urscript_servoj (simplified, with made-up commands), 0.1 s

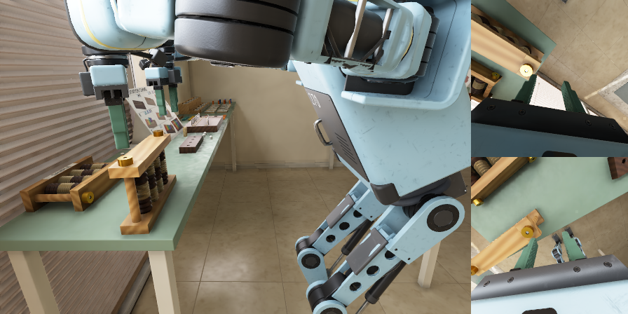R joints 124 19 -85 84 95 -98 84, 541 -72 1003, 0 -1 -100, -33 -95 1, 50. L joints 124 48 -85 97 -85 99 -107, 527 269 1002, 0 0 -100, -40 92 0, 50. Torso joints 398. Base. Camera 301 716 1109, 5 -95 -32, -100 -4 -5
right: servoj([2.1596, 0.3364, -1.4846, 1.4649, 1.6602, -1.7112, 1.4702])
right: rq_move(140)
left: servoj([2.1656, 0.8442, -1.4913, 1.6973, -1.4749, 1.7212, -1.8703])
left: rq_move(139)
set_torso([0.398])
set_base([0.000, 0.000, 0.0000])

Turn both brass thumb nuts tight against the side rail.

right: servoj([2.1700, 0.4581, -1.4679, 1.6064, 1.6858, -1.7326, 1.4944])
left: servoj([2.1762, 0.9560, -1.4725, 1.7625, -1.4609, 1.7508, -1.9134])
set_torso([0.397])
set_base([0.000, 0.000, -0.0003])
